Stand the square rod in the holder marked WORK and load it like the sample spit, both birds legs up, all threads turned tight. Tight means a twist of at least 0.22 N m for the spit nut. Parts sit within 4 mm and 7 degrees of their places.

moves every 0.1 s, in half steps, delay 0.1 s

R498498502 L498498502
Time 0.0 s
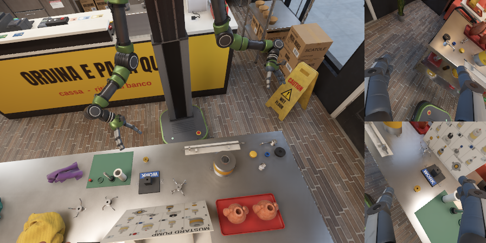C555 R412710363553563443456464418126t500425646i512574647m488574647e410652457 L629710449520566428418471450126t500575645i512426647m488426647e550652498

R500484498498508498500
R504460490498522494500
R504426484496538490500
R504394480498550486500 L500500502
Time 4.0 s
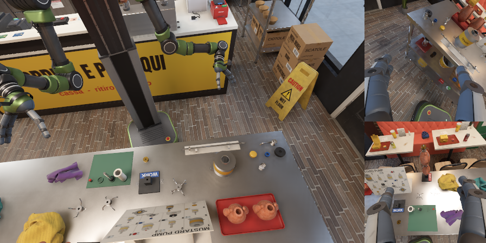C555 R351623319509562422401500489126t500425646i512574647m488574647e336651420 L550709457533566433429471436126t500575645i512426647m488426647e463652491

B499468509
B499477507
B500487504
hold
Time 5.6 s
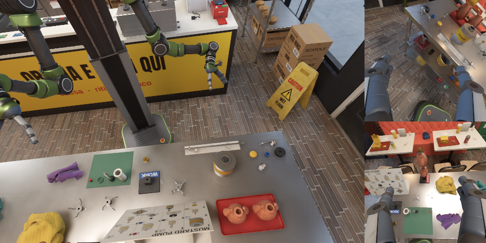C555 R346623315510562422401500487126t500425646i512574647m488574647e327651415 L541710457535566434430471435126t500575645i512426647m488426647e453652489

R496526502e500528500 L498524502e500528500
R498536502e500538498 L498536502e500538500
R498546502e500546500 L498544500e500546500
R498556502e500552504 L498554500e502550500
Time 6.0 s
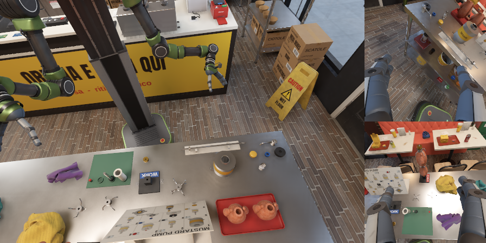C555 R346629315510562422401500487126t500425646i512574647m488574647e327657416 L541716457535566434430471435126t500575645i512426647m488426647e453658489

R498560502e500554508 L498560500e504552500
R498560502e500554506 L498560502e504550500
R498554502e500552502 L498554502e502550500
R498550502e500550500 L498550502e502550500
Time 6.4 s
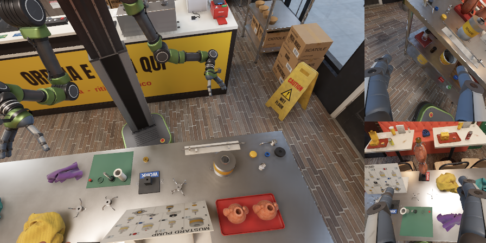C555 R346641315510562422401500487126t500425646i512574647m488574647e327666417 L541728457535566434430471435126t500575645i512426647m488426647e454667489

R498546502e500550498 L500546502e500550500
R498548502e500550498 L500548502e500550500
R498550502e500552500 L498550502e500552500
R498550502e500552498 L498550502e500552500
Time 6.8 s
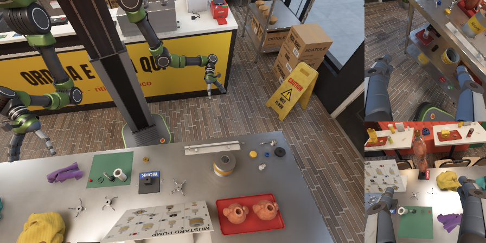C555 R346648315510562422401500487126t500425646i512574647m488574647e327675417 L541735457535566434430471435126t500575645i512426647m488426647e454676489

R498552502e500552500 L498552502e500552500
R498550502e500552498 L498550500e500552500
R498552502e500552500 L498552500e500552500
R498550502e500552498 L498550500e500552500
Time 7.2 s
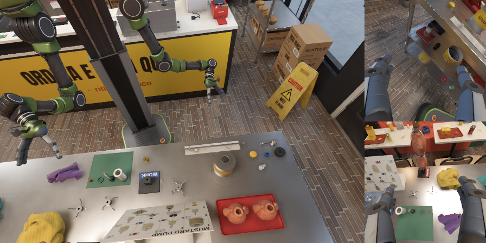C555 R346657315510562422401500487126t500425646i512574647m488574647e327684417 L541745457535566434430471435126t500575645i512426647m488426647e454685489

R498548502e500552498 L498548502e500552500
R498550502e500552498 L498548502e500552500
R498552502e500552500 L500550502e500552500
R498554500e500552500 L500552502e502552500
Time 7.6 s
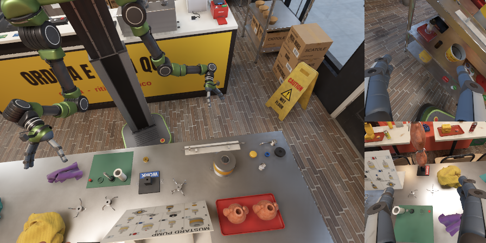C555 R346666315510562422401500487126t500425646i512574647m488574647e327693417 L541753457535566434430471435126t500575645i512426647m488426647e454694489

R498552500e500552500 L500552500e502552500
R498550502e500552498 L498550500e500552500
R498548502e500552498 L498548500e498552500
R498548502e500552498 L498548502e498552500
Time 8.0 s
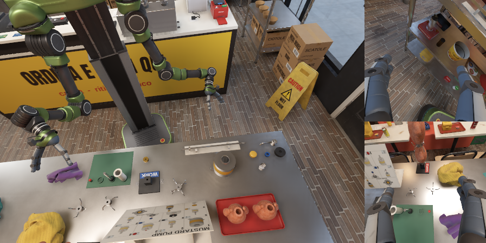C555 R346677315510562422401500487126t500425646i512574647m488574647e327702417 L541764457535566434430471435126t500575645i512426647m488426647e454703489

R498550502e500552500 L498550502e500552500
R498552502e500552500 L498552502e500552500
R498550502e500552500 L498550502e500552500
R498548502e500550496 L500548502e500552500
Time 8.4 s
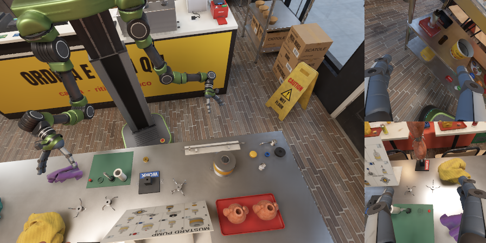C555 R346685315510562422401500487126t500425646i512574647m488574647e327711417 L541772457535566434430471435126t500575645i512426647m488426647e454712489

R498542502e500550492 L500542500e498552500
R498534502e500544490 L498532500e496548498
R498522500e500530492 L498522500e496534498
R498512500e500516496 Le498518500
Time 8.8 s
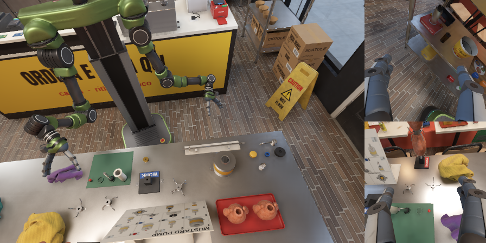C555 R346691315510562422401500487126t500425646i512574647m488574647e327719415 L541778457535566434430471435126t500575645i512426647m488426647e453720489

hold
hold
hold
L494484472506494508500t500492500i500508500m500508500
R498500502 L491466440512488516500t500488500i500512500m500512500
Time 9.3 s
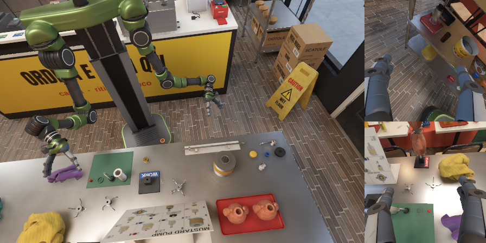C555 R346692315510562422401500487126t500425646i512574647m488574647e327720415 L541778457535566434430471434126t500575646i512426647m488426647e453721489

L484444406520484526500t500489500i500511500m500511500
L480430388521480532500t500489500i500511500m500511500
L478424378523478536500t500489500i500511500m500511500
L476422374523476536500t500489500i500511500m500511500
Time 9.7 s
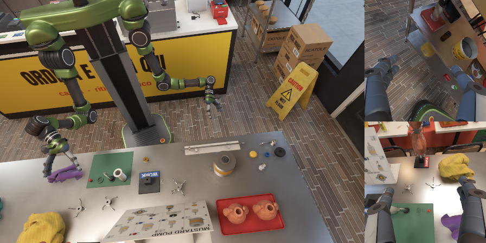C555 R345692315510562422401500487126t500425646i512574647m488574647e327720415 L538768438528581448444469423097t500558646i512444647m488444647e446723484

L476422372523474536500t500489500i500511500m500511500
L474420372523474534500t500489500i500511500m500511500
L474420372521474534500t500489500i500511500m500511500
L472420372521474534500t500489500i500511500m500511500
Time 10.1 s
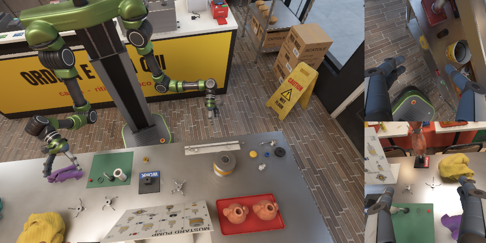C555 R345692315510562422401500487126t500425646i512574647m488574647e327720415 L534756419518591463461472412074t500546646i512455647m488455647e450722478

L472422372521474534500t500489500i500512500m500512500
L472422372523472534500t500488500i500512500m500512500
L472424372525472534500t500495499i500504499m500504499
L474426370525472534500t500484496i500512498m500512498
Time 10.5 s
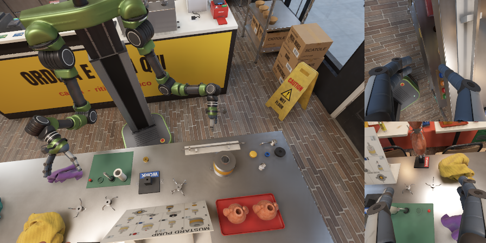C555 R345692315510562422401500487126t500425646i512574647m488574647e327720415 L528742394501598481483481403045t500532646i512469647m488469647e461717466

L474430370525472532500t500496499i500503499m500503499
L478438374525472532500t500486497i500511498m500511498
L480450390522476526500t500505502i500498501m500498501
L485464414518482520500
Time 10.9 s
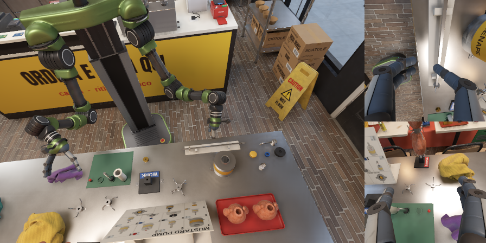C555 R345692315510562422401500487126t500425646i512574647m488574647e327720415 L524731372484599495502496400027t500521644i512477645m488477645e472706448

L491478450510490512500
hold
L498496496t500501500
hold
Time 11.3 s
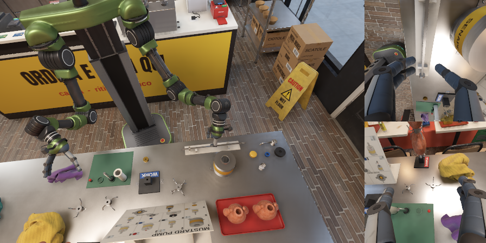C555 R345692315510562422401500487126t500425646i512574647m488574647e327720415 L522728366479598499506501400039t500529646i512472647m488472647e475702442

hold
L490528504t500495500i500504500m500504500
L482558508498498498500i500505500m500505500
L476584510t500495500i500505500m500505500
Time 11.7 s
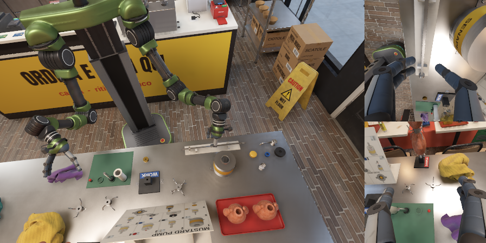C555 R345692315510562422401500487126t500425646i512574647m488574647e327720415 L521733366479598499506500400034t500526646i512475647m488475647e473703443

L480586508t500497499i500502499m500502499
L484580506500498500500t500487496i500509498m500509498
L490568504t500495498i500503499m500503499
L496542504t500489497i500509498m500509498
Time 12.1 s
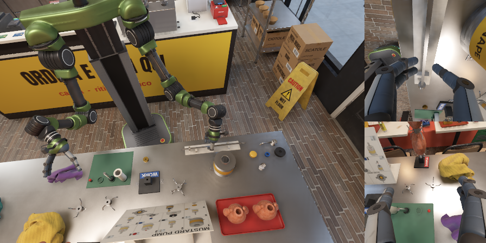C555 R345692315510562422401500487126t500425646i512574647m488574647e327720415 L518747367479598498508500400018t500517643i512481645m488481645e469707446

L498520502t500506502i500498501m500498501
hold
Lt500501503i500500502m500500502
Lt500498501i500503501m500503501
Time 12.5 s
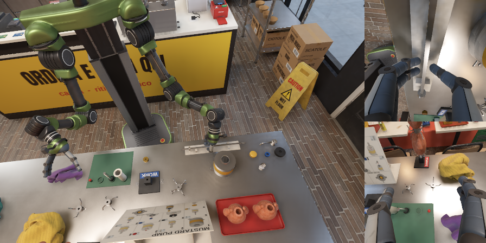C555 R345692315510562422401500487126t500425646i512574647m488574647e327720415 L518750367479598498508500400022t500520645i512481646m488481646e468708447

Lt500496500i500504500m500504500
Lt500495500i500505500m500505500
Lt500495500i500505500m500505500
Lt500495500i500505500m500505500
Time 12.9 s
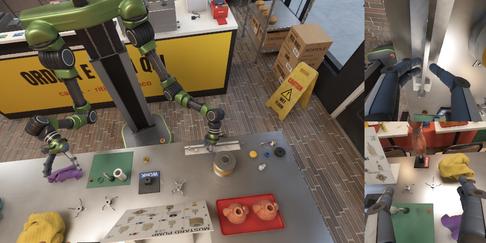C555 R345692315510562422401500487126t500425646i512574647m488574647e327720415 L518750367479598498508500400012t500515645i512486647m488486647e468708447

Lt500495500i500505500m500505500
Lt500495500i500505500m500505500
Lt500495498i500504498m500504498
Lt500484491i500513494m500513494
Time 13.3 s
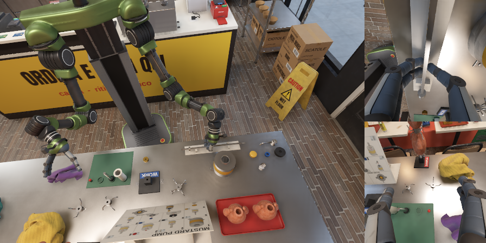C555 R345692315510562422401500487126t500425646i512574647m488574647e327720415 L518749367480598498508500400005t500511646i512489647m488489647e468708447

Lt500474483i500521488m500521488
Lt500471481i500524487m500524487
L498492502t500473483m500525487
L498470502
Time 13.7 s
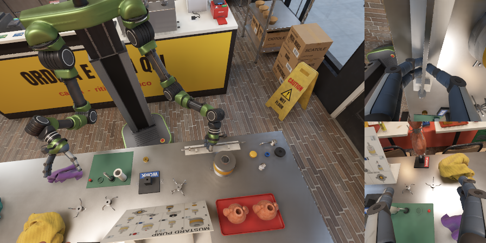C555 R345692315510562422401500487126t500425646i512574647m488574647e327720415 L518749367479598498508500400001t500508644i512490646m488490646e468708447

L500446502
L500430502
L500430502
L498452502
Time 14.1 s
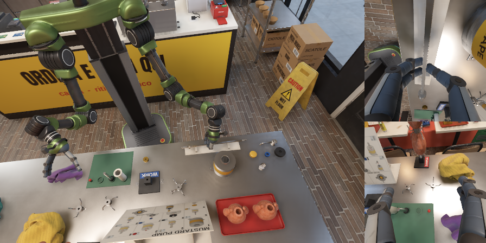C555 R345692315510562422401500487126t500425646i512574647m488574647e327720415 L518740367480598498508500400001t500508644i512490646m488490646e470707446

L498474502
hold
hold
hold
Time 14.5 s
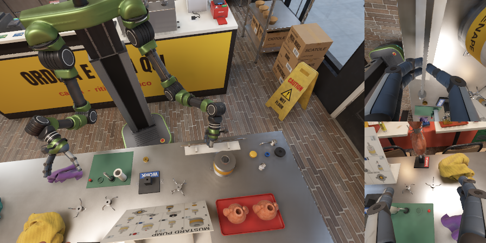C555 R345692315510562422401500487126t500425646i512574647m488574647e327720415 L518737367479598498508500400001t500508644i512490646m488490646e470706445

hold
hold
L498496502
hold
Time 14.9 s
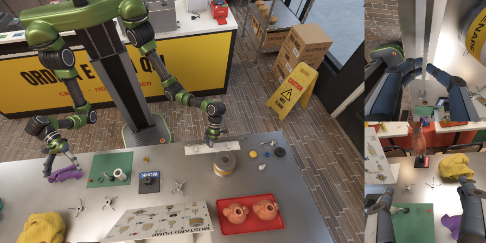C555 R345692315510562422401500487126t500425646i512574647m488574647e327720415 L518737367479598498508500400001t500508644i512490646m488490646e470706445

hold
L476482498492508488500t500474484i500525486m500525486
L450468491482514476500
L424456481473524464500
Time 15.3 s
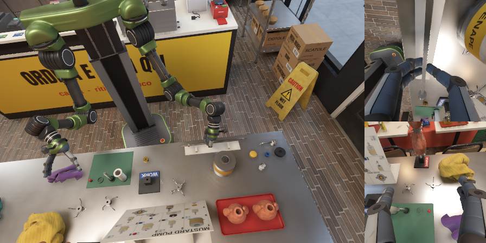C555 R346692315510562422401500487126t500425646i512574647m488574647e327720415 L514734366487599493502493400001t500508644i512490646m488490646e467708447

L410450472469528457500
L403448464467532455500
L403452458467534453500
L403454452469536455500
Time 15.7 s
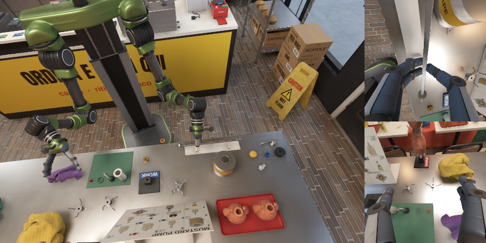C555 R345692315510562422401500487126t500425646i512574647m488574647e327720415 L498726359511596474479476405001t500508644i512490646m488490646e454716453

L405456448469538455500
L405458446469538457500
L405458444467538457500
L405460442469538457500t500475485
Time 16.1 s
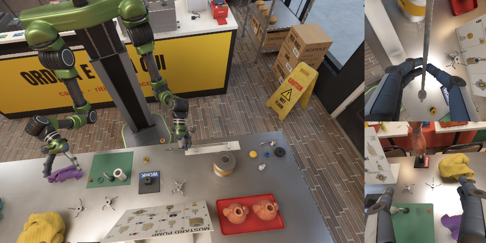C555 R345692315510562422401500487126t500425646i512574647m488574647e327720415 L483719350525586455455469416001t500508644i512490646m488490646e444719458

L405460442469538455500
L405460442469538455500
L405460444469538455500
L405458444469538455500
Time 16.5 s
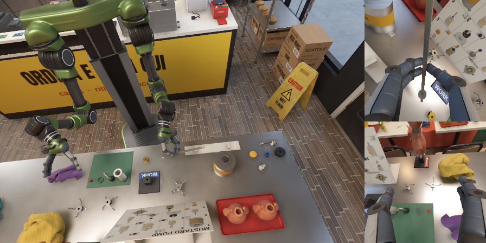C555 R345692315510562422401500487126t500425646i512574647m488574647e327720415 L465711338533564431427472438001t500508644i512490646m488490646e439720461

L403458444469538455500
L403458444469538455500
L403458446469538455500
L405458446467538455500
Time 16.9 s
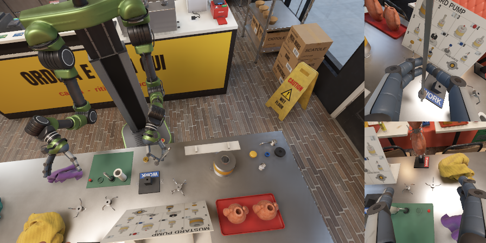C555 R345692315510562422401500487126t500425646i512574647m488574647e327720415 L450705329531544416411483458001t500508644i512490646m488490646e436721460

L407458446469538455500
L421464453473532462500
L437470463479526470500
L462482479486516482500
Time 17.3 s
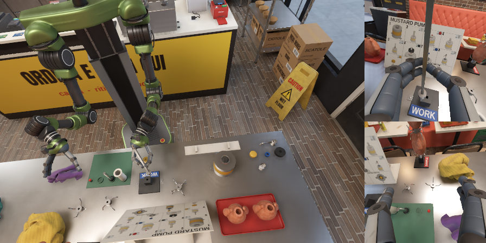C555 R345692315510562422401500487126t500425646i512574647m488574647e327720415 L434698320520521404402501480001t500508644i512490646m488490646e434719457

L482490492
hold
hold
hold
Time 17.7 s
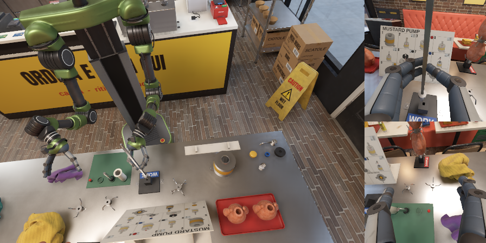C555 R345692315510562422401500487126t500425646i512574647m488574647e327720415 L433697319519519404402502482001t500508644i512490646m488490646e434719456

hold
hold
L502496504
hold
Lt500476486i500526485m500526485
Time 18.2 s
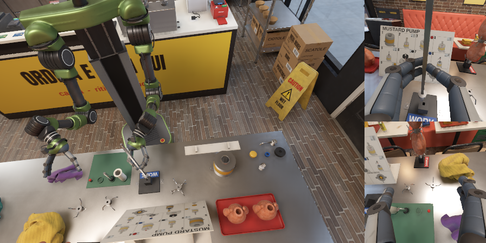C555 R345692315510562422401500487126t500425646i512574647m488574647e327720415 L433697319519519404402502482001t500508644i512490646m488490646e434719456

L502498504
hold
hold
L492512504
L486524506
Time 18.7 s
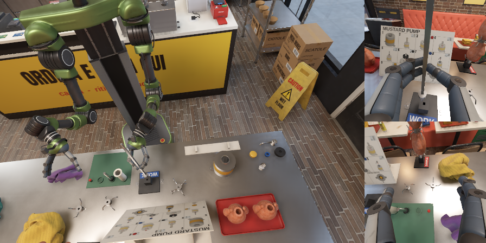C555 R345692315510562422401500487126t500425646i512574647m488574647e327720415 L433697319519519404402502482001t500509644i512490646m488490646e434719456

L486528504
L494522502
L498516500
L500514500
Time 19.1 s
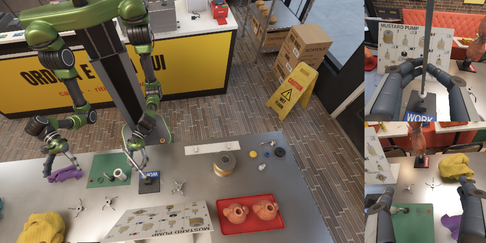C555 R345692315510562422401500487126t500425646i512574647m488574647e327720415 L431702319519519404402502481001t500509644i512490646m488490646e433720458

L500512502
L500510504
L500506504
hold
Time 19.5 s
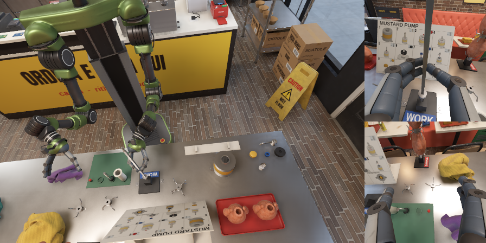C555 R345692315510562422401500487126t500425646i512574647m488574647e327720415 L431704319518519404402502482001t500509644i512490646m488490646e433720458

hold
hold
L502514502
L502532502
L502542504
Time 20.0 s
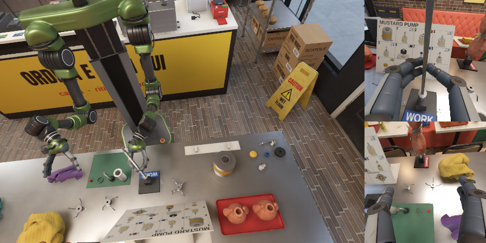C555 R345692315510562422401500487126t500425646i512574647m488574647e327720415 L431706319519519404402502482001t500509644i512490646m488490646e433720459

L500538504
L500530502
L500522502
L500512502
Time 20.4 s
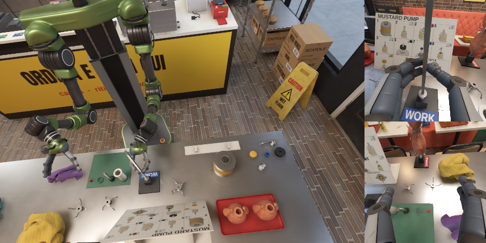C555 R345692315510562422401500487126t500425646i512574647m488574647e327720415 L431713319519519404402502482001t500509644i512490646m488490646e433721460

hold
hold
L500500504t500479489i500521489m500521489
Lt500489496i500513494m500513494
Lt500513506i500487505m500487505
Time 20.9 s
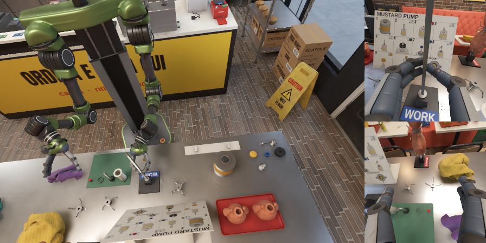C555 R345692315510562422401500487126t500425646i512574647m488574647e327720415 L431714319519519404402502482001t500509644i512490646m488490646e433721461

Lt500546507i500454506m500454506
Lt500559502i500443502m500443502
Lt500549496i500457498m500457498
Lt500528493i500475494m500475494
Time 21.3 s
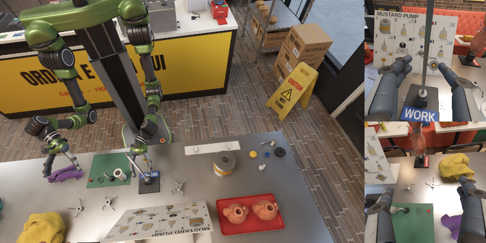C555 R345692315510562422401500487126t500425646i512574647m488574647e327720415 L431714319519519404402502482094t500557651i512445652m488445652e433721461

Li500486495m500486495
hold
hold
hold
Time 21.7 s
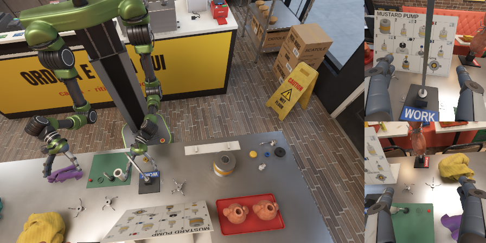C555 R345692315510562422401500487126t500425646i512574647m488574647e327720415 L431714319519519404402502482126t500575645i512427647m488427647e433721461

hold
hold
hold
hold
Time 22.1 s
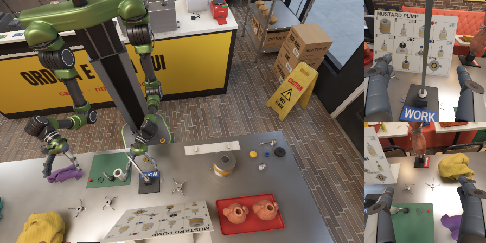C555 R345692315510562422401500487126t500425646i512574647m488574647e327720415 L431714319519519404402502482126t500575645i512426647m488426646e433721461

hold
hold
hold
hold
